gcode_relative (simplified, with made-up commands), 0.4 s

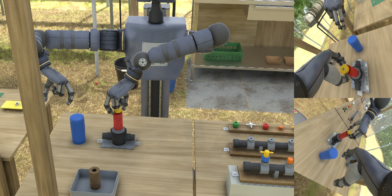R 490 -376 202, 28 -10 -95, 6 99 -9, 79, tips 15 -1 124, 23 94 125, 6 94 125, -10 40 66, -21 39 60. L 484 -137 165, 0 1 -100, -48 88 1, 37, tips 15 -21 125, 24 -72 125, 6 -73 126, -10 -40 66, -21 -39 59. Base. Camera 1762 42 930, -87 -4 -49, -5 100 0

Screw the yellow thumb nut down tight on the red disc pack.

T1 G91 G1 X0.0 Y0.0 Z0.0 A0.0 B0.0 C0.0 S79.1
T2 G91 G1 X0.4 Y0.3 Z-0.1 A-0.4 B-0.1 C35.5 S36.7
